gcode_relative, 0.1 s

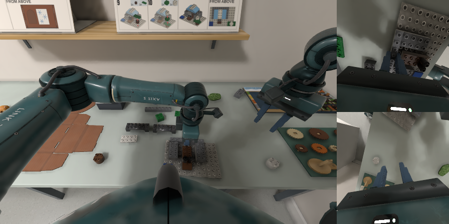R 355 -289 156, 0 0 -100, 78 62 0, 35. L 376 -69 29, 1 0 -100, -100 7 -1, 14. Base. Head 0 46. Camera 109 0 453, 70 0 -72, 0 -100 0

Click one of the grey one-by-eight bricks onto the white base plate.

T2 G91 G1 X0.0 Y0.0 Z-3.6 A0.0 B0.0 C0.0 S0.3
